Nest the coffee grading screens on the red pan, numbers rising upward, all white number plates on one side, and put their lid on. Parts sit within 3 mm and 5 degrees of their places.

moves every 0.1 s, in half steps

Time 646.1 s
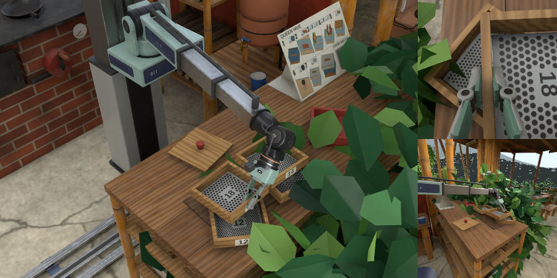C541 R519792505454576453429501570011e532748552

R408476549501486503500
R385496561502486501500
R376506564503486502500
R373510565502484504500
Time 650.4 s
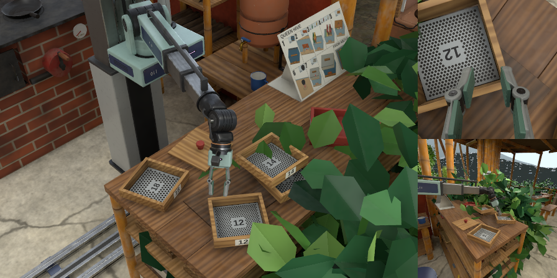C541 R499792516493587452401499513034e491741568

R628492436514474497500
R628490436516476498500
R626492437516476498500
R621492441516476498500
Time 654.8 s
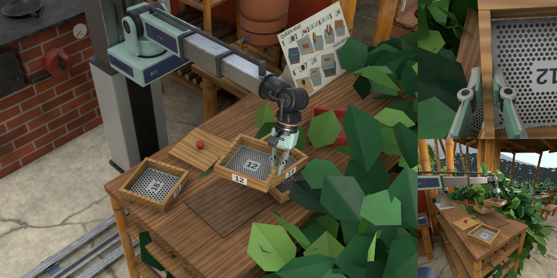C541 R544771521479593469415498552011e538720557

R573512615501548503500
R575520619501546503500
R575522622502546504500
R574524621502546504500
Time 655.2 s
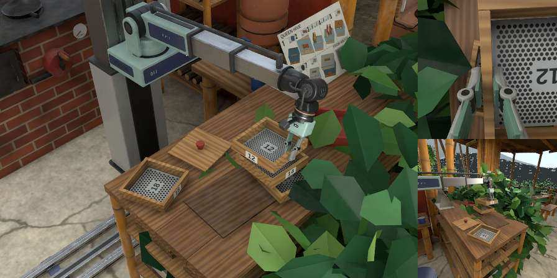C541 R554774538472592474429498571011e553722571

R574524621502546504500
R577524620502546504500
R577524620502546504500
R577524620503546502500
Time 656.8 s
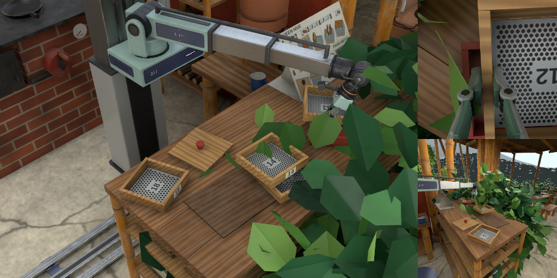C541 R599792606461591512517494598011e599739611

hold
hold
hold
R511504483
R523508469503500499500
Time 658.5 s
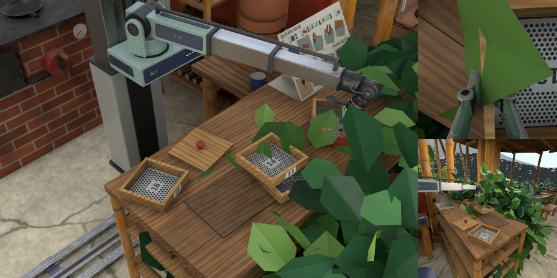C541 R606800596463592511517495598011e606746601

hold
R499504504
R501506503
R499506502
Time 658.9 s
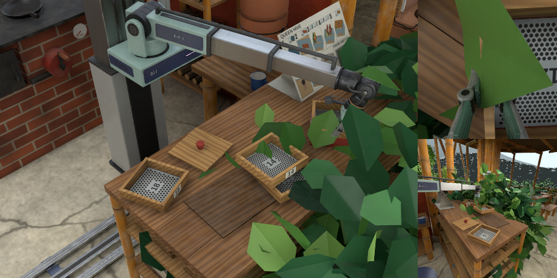C541 R606801596465593508517498598012e604746603

R500504500
hold
hold
R500498500
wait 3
R500500500500500500522
hold
hold
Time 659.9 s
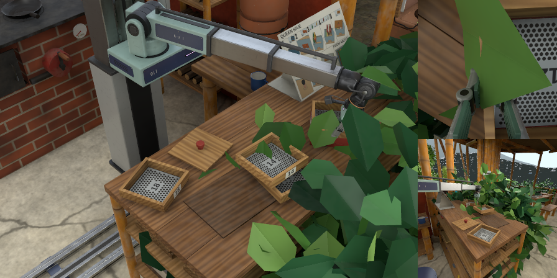C541 R606801596465593508517498598021e604746604

hold
hold
hold
R500496500
R500488500
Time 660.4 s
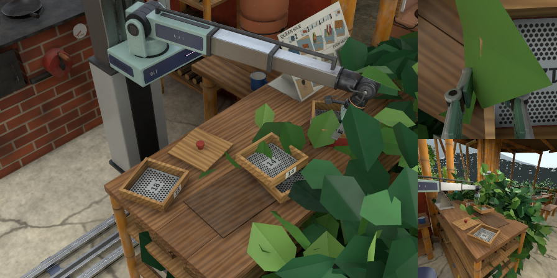C541 R606801596465593508517498598034e604746603

R500468500500498500500
R498436499500494500500
R489412491499484502500
R471404471499472502500
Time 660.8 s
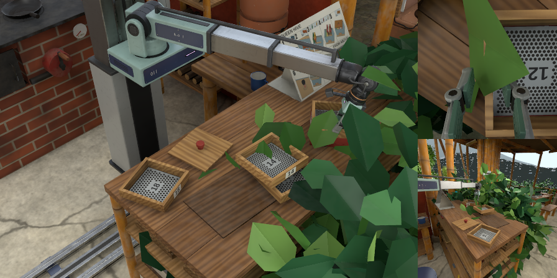C541 R605790595464593506512498599034e604738604

R450418448499462502500
R430440425499458502500
R417464412499458502500
R410480404499458502500
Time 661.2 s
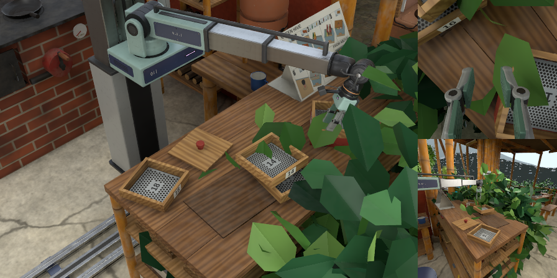C541 R594781583464593498489498599034e595729599

R405490401497460501500
R405494401497460501500
R405496401497462501500
R406496399499462502500
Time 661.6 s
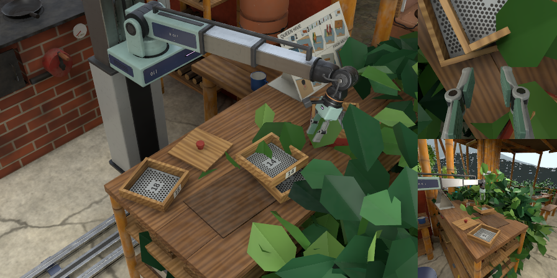C541 R578780567465593489467499595034e580727590

R406496399499462502500
R405496401499462502500
R406496402497462501500
R410496407498464499500
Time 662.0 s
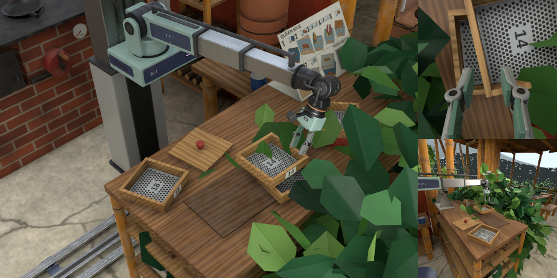C541 R563779551468593481448499585034e564727580

R421496417498468499500
R439496436498474499500
R461498457497482501500
R478498478
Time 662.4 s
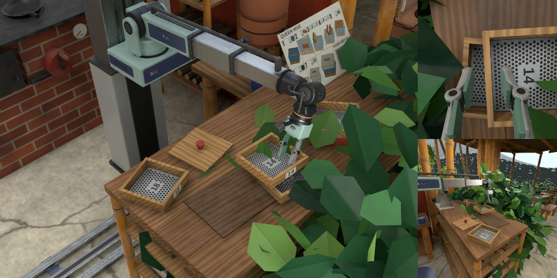C541 R553779541471593476437500577034e552727573

hold
R498500496
hold
hold
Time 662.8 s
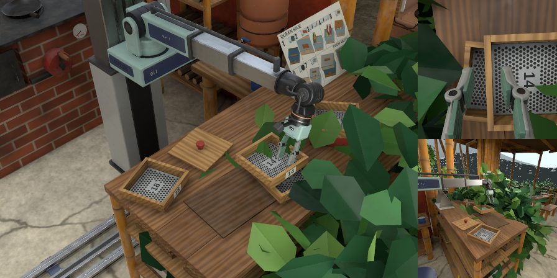C541 R552779540471593476436500577034e551727572

R503510502
R504524505
R511548509
R514568514
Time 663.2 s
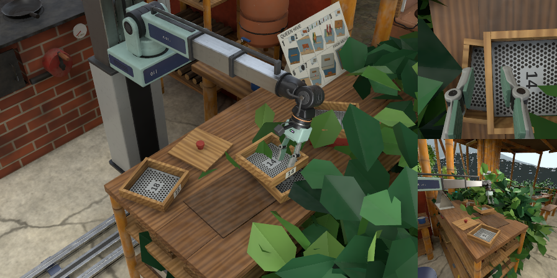C541 R553783541471593476436500577034e552730573

R519582518
R521584519
R516570515
R512550510
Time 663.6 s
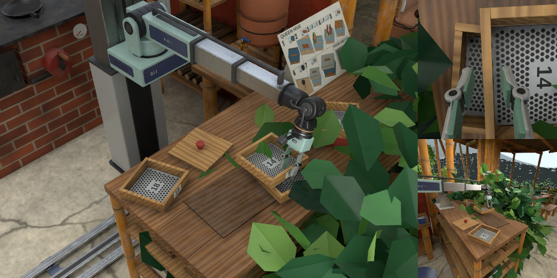C541 R556796544471593475436500577034e555741575

R506530506
hold
hold
R500500500500500500466
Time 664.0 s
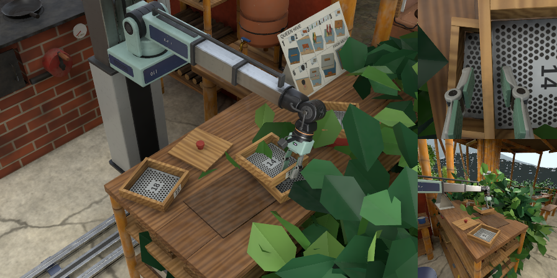C541 R557799544471593476436500577034e555744576

R500500500
hold
hold
hold
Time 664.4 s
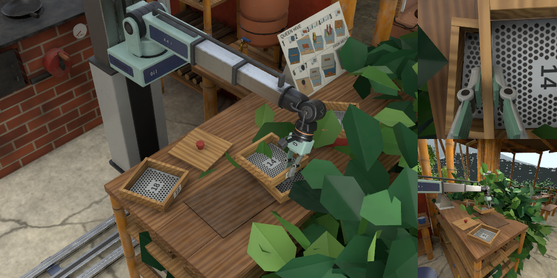C541 R557799544471593476436500577011e555744576

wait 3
R500490500
R500478500500502500500
R500460500503510499500
R501450503503520499500
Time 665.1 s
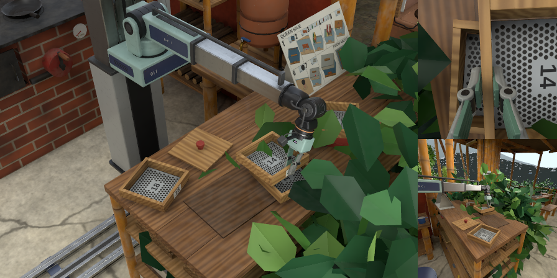C541 R557795544471593476438501579011e555742576

R503444509503532502500
R508448517503542502500
R513456530503548502500
R518468541502550501500
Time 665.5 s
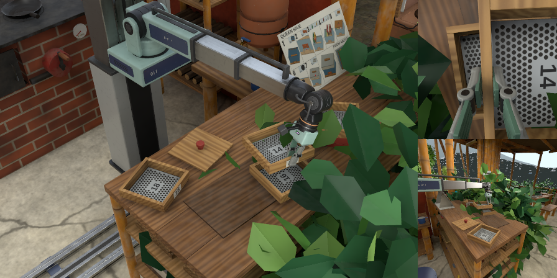C541 R558788547467593484455500589011e559735574

R524482551503550499500
R528490559503550499500
R530494563504550501500
R531496566504550501500
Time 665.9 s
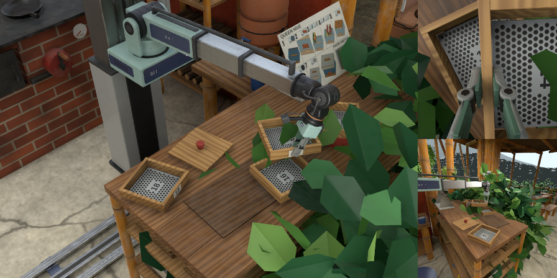C541 R563785557464593496486499599011e564732576

R532496567504550501500
R532496567503550499500
R531496566503550499500
R534496565503550499500
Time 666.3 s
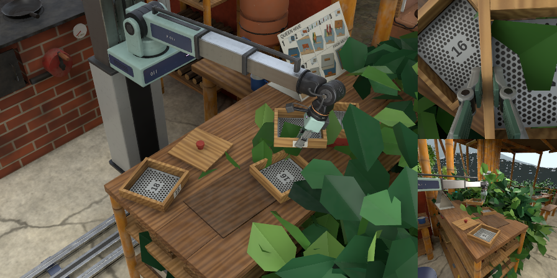C541 R568785568465593507515499599011e569732580

R534496565504550498500
R534496565504550498500
R531496566504550498500
R532496567504550498500
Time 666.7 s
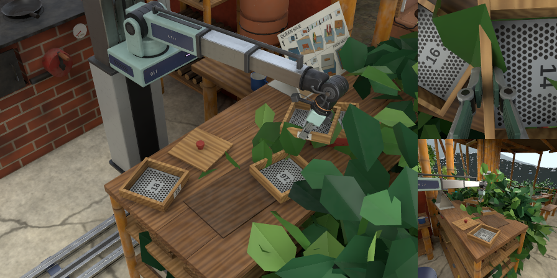C541 R574785578469594517542498591011e572732584

R532496567503550499500
R534496565503550499500
R532496564502550497500
R532496564502550497500
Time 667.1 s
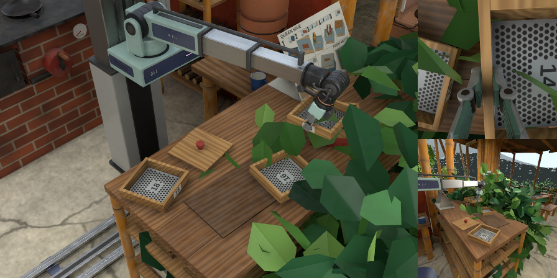C541 R579785589476594525566497575011e573731589

R534496565502550497500
R534496565502550497500
R534496565502550497500
R534496565502550497500
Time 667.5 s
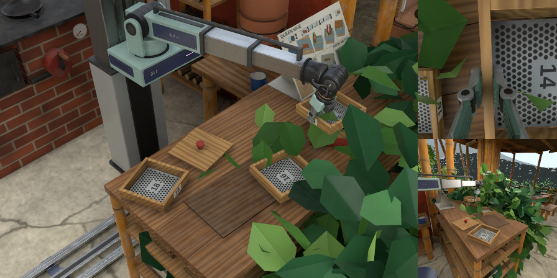C541 R585784600485594531585496553011e573731596

R534496565502550497500
R534496565499550497500
R532496564499552497500
R532496564499552497500
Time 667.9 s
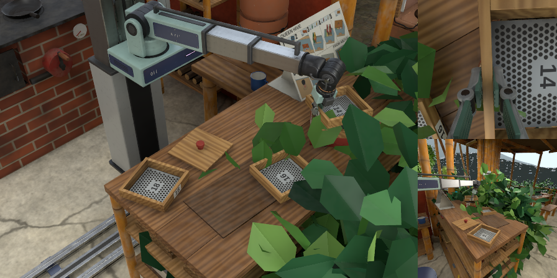C541 R590784609494594533595496529011e572731604

R535496564501550496500
R535496564501550496500
R531496561501548496500
R529496558499544497500
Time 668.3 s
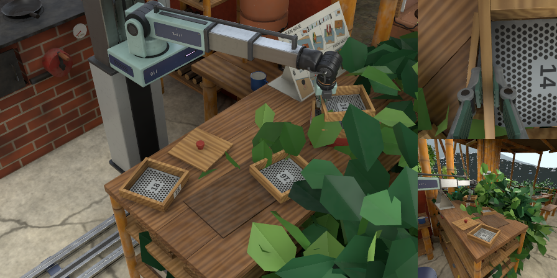C541 R596784621506594533600495498011e571730614

R524496547499536497500
R517496533501526498500
R510498518501516498500
R504498508
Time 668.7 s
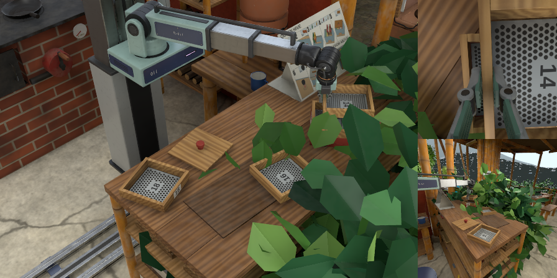C541 R599784626510594532598495483011e571730620

R501498503501502496500
R500498500
hold
hold
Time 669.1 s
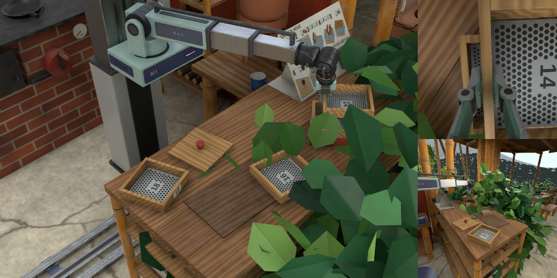C541 R599784626511594532598494483011e571730620

R484502487
R469506477
R461512472499500497500
R463514473
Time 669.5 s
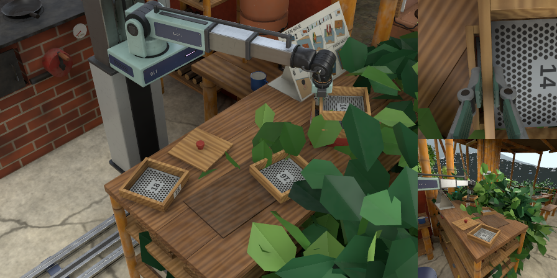C541 R595785623512594532598493483011e567731618

R468518476
R471520478497500498500
R480522487
R489522495
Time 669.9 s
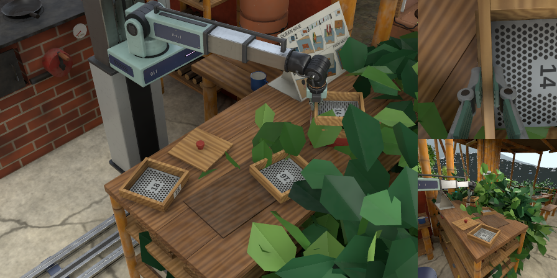C541 R590789620512594531598493483011e562734616

R489518505
R488510511501500498500
R490504512503500499500
R496502507506500502500
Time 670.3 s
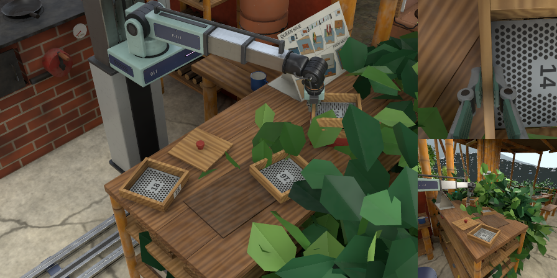C541 R589791621512594532598493483011e561736617

R500504500507500504500
R502504497510500507500
R503504495
R503504495
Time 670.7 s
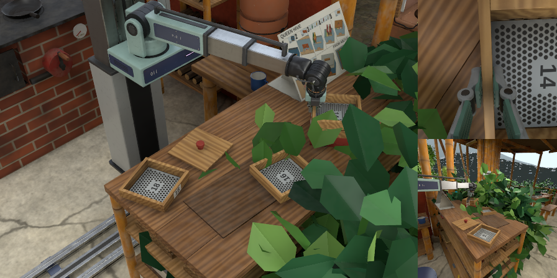C541 R589792621509593536598498483011e563738614

R502504497
R501504498
hold
R500502500
hold
hold
R500498500
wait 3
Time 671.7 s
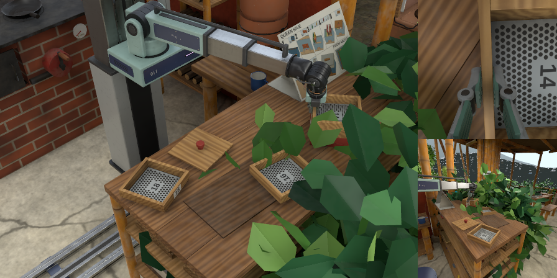C541 R589792621508593537598498483011e563738613

R500500500500500500522
hold
hold
hold
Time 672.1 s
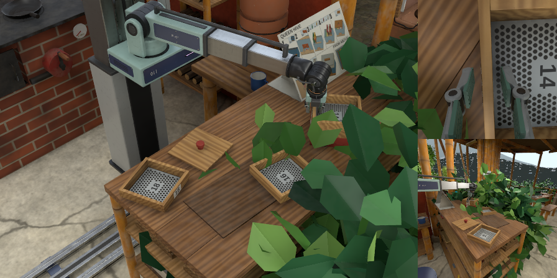C541 R589792621508593537598498483034e564738613

R500496500
R500486500
R498466499500502500500
R497438498498508499500
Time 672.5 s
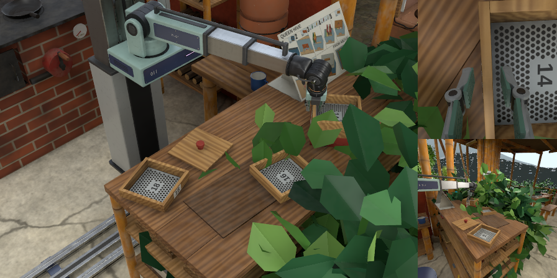C541 R589789621509593537598498482034e563737613

R492418490497518501500
R480418475497528501500
R465436455496538502500
R446464433496544502500
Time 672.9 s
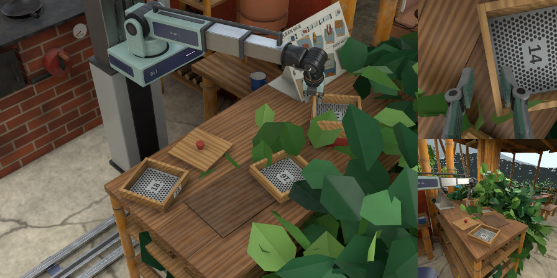C541 R586777616514593533594498466034e559726612

R433488417496546502500
R424510404498546503500
R420522399498544503500
R417530397498544503500
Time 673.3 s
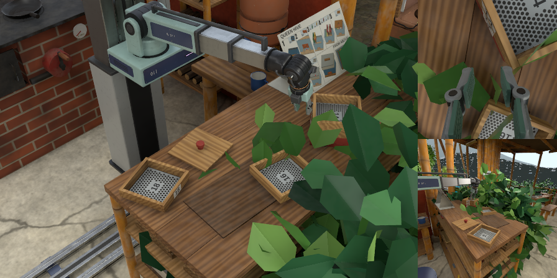C541 R573778601520594527582499443034e545725603

R415532396497544505500
R415532396497544505500
R417532400497542505500
R423534406497540505500
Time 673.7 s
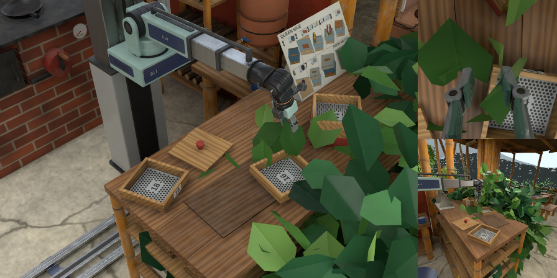C541 R561782586523595521568500427034e530729592

R435536421498536503500
R456536447498530503500
R477530470496520502500
R491520489
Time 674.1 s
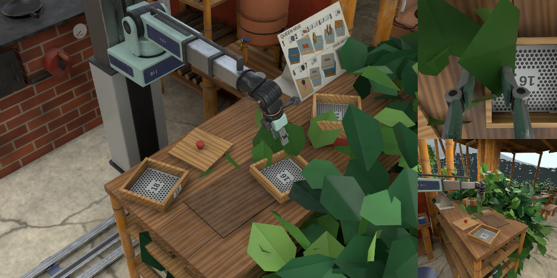C541 R552789576525596516553500415034e522734586

hold
R498504499500502500500
hold
hold
R497510498
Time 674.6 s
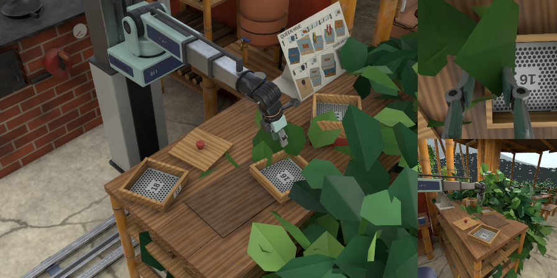C541 R552789575525596515552500415034e522735586

R492524494
R485548490
R477568485
R470582480
